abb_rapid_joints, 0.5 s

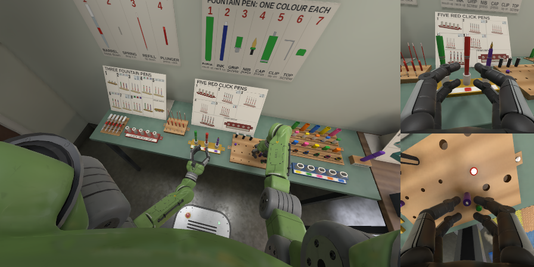R joints 7 -6 46 50 145 109 -110, 502 -248 33, 0 0 -100, -38 -92 0, 23, tips 19 -19 147, 18 20 146, -18 19 147, -18 -19 146. L joints -32 -17 -7 81 28 45 46, 457 80 64, 99 -15 -2, -15 -99 0, 25, tips 18 20 147, 18 -21 146, -18 -20 146, -18 21 147. Torso joints 805. Base. Camera 99 14 839, 51 11 -85, 22 -98 0
T_ROB_R: MoveAbsJ [6.7,-6.2,46.5,49.7,144.7,109.2,-109.5], vmax, fine, tool0;
T_ROB_R: g_MoveTo 23.0;
T_ROB_R: Set_thumb [18.6,-19.3,146.7];
T_ROB_R: Set_index [18.4,19.7,146.4];
T_ROB_R: Set_middle [-18.4,19.3,146.5];
T_ROB_R: Set_ring [-18.4,-19.2,146.4];
T_ROB_L: MoveAbsJ [-32.3,-17.2,-7.0,81.3,27.9,45.4,45.7], vmax, fine, tool0;
T_ROB_L: g_MoveTo 25.0;
T_ROB_L: Set_thumb [18.2,20.4,146.9];
T_ROB_L: Set_index [18.4,-20.6,146.4];
T_ROB_L: Set_middle [-18.4,-20.4,146.5];
T_ROB_L: Set_ring [-18.4,20.5,146.6];
Set_torso [805.3];
Set_base [0.0,0.0,0.0];

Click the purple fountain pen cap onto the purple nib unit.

T_ROB_R: MoveAbsJ [6.6,-6.1,46.2,49.7,144.8,108.9,-109.2], vmax, fine, tool0;
T_ROB_R: g_MoveTo 10.4;
T_ROB_R: Set_thumb [18.6,-11.8,146.7];
T_ROB_R: Set_index [18.4,13.1,146.4];
T_ROB_R: Set_middle [-18.4,12.4,146.6];
T_ROB_R: Set_ring [-18.4,-13.1,146.4];
T_ROB_L: g_MoveTo 24.5;
T_ROB_L: Set_thumb [18.2,20.3,147.0];
T_ROB_L: Set_index [18.4,-20.8,146.3];
T_ROB_L: Set_middle [-18.4,-20.3,146.5];
T_ROB_L: Set_ring [-18.4,20.4,146.7];
Set_base [0.0,0.1,0.0];
